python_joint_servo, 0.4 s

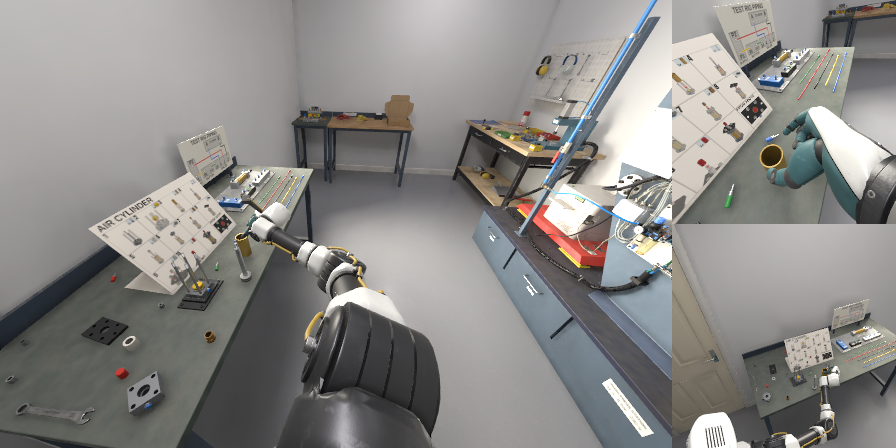R joints 18 53 67 36 -38 75, 538 -676 984, 67 23 -71, 32 -95 0, 39, tips 15 9 124, 15 84 125, 7 43 74, -10 40 66, -21 39 59. Torso joints 391. Base. Head -74 35. Camera 21 -92 1510, 21 -79 -58, -96 -27 1
arm.servo_j([0.314, 0.931, 1.176, 0.635, -0.670, 1.309])
arm.gripper.move(0.039)
arm.move_thumb(0.015, 0.009, 0.124)
arm.move_index(0.015, 0.084, 0.125)
arm.move_middle(0.007, 0.043, 0.074)
arm.move_ring(-0.010, 0.040, 0.066)
arm.move_little(-0.021, 0.039, 0.059)
torso.move(0.391)
base.move(0.000, 0.000, 0.000)
head.move(-1.300, 0.608)

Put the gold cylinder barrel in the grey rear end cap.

arm.servo_j([0.407, 0.833, 1.048, 0.595, -0.619, 1.217])
arm.gripper.move(0.040)
arm.move_little(-0.021, 0.040, 0.058)
head.move(-1.299, 0.608)
